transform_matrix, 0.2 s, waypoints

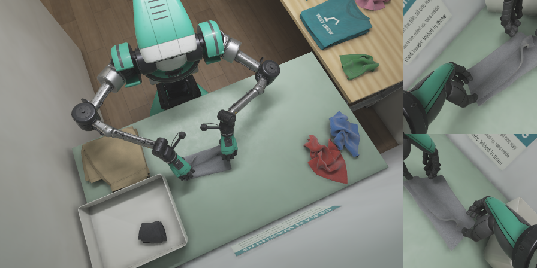R 596 -71 67, -5 9 -99, 90 43 0, 36, tips 14 21 124, 21 72 125, 4 72 125, -13 73 122, -28 74 109. L 568 120 54, -3 -4 -100, -99 10 3, 36, tips 14 -21 124, 21 -73 125, 4 -72 125, -13 -73 122, -28 -75 109. Base. Camera 791 -33 1206, -28 6 -96, 29 96 -2
right matrix: -0.432 0.901 -0.049 0.596 0.896 0.434 0.091 -0.071 0.103 -0.005 -0.995 0.067; gripper: 0.036; thumb: 0.014 0.021 0.124; index: 0.021 0.072 0.125; middle: 0.004 0.072 0.125; ring: -0.013 0.073 0.122; little: -0.028 0.074 0.109
left matrix: -0.102 -0.994 -0.032 0.568 -0.994 0.103 -0.041 0.120 0.044 0.027 -0.999 0.054; gripper: 0.036; thumb: 0.014 -0.021 0.124; index: 0.021 -0.073 0.125; middle: 0.004 -0.072 0.125; ring: -0.013 -0.073 0.122; little: -0.028 -0.075 0.109
base: 0.000 0.000 0.000

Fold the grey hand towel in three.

right thumb: 0.015 0.021 0.124; index: 0.021 0.073 0.125; middle: 0.004 0.073 0.125; little: -0.028 0.075 0.109
left matrix: -0.040 -0.998 -0.056 0.568 -0.999 0.041 -0.009 0.120 0.011 0.056 -0.998 0.041; thumb: 0.015 -0.021 0.124; middle: 0.004 -0.073 0.125; ring: -0.012 -0.072 0.122
